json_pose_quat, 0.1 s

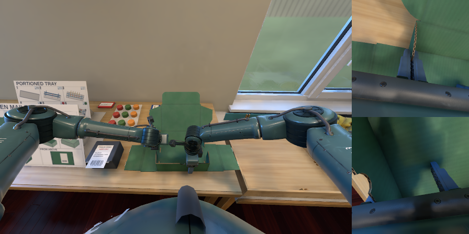R 419 -36 14, 3 0 -100, 100 6 3, 74. L 500 126 65, 56 3 -83, 6 -100 1, 3. Base. Camera 111 7 575, 75 6 -66, 8 -100 0
{"right": {"position": [0.419, -0.036, 0.014], "rotation": [0.009, 0.685, 0.728, 0.011], "gripper": 0.074}, "left": {"position": [0.500, 0.126, 0.065], "rotation": [0.004, -0.955, -0.030, -0.295], "gripper": 0.003}, "base": [0.000, 0.000, 0.000]}

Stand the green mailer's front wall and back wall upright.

{"right": {"position": [0.418, -0.038, 0.003], "rotation": [0.000, 0.690, 0.724, 0.000], "gripper": 0.072}, "left": {"position": [0.476, 0.121, 0.042], "rotation": [-0.002, -0.959, -0.022, -0.281], "gripper": 0.004}}
